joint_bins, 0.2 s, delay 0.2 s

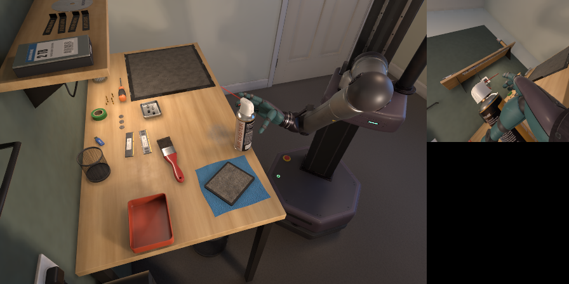R joints 0 71 -29 131 -125 96 -72, 377 -309 907, 88 -47 9, -47 -81 36, 96, tips 14 -24 118, 24 133 108, 4 111 125, -13 111 120, -29 107 101. Torso joints 600. Camera 1052 -80 1520, -60 -33 -73, -49 87 0

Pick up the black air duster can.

128 127 121 122 115 125 128 255 128 128 128 128 128 128 128 128 128 128 128 128 128 128 128 128
